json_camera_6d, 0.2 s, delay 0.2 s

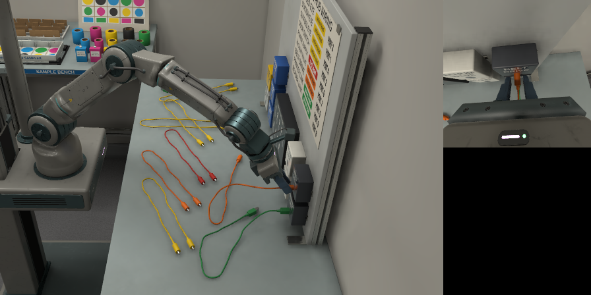R 169 98 1278, 53 67 51, 3 59 -81, 25. Base. Camera 968, 4 -81 -59
{"arm": {"position": [0.169, 0.098, 1.278], "rotation": [0.845, -0.448, -0.294, 0.032, 0.590, -0.807], "gripper": 0.025}, "base": [0.000, 0.000, 0.000]}

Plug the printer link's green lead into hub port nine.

{"arm": {"position": [0.144, 0.078, 1.263], "rotation": [0.843, -0.457, -0.285, 0.046, 0.588, -0.808], "gripper": 0.025}, "base": [0.000, 0.000, 0.000]}
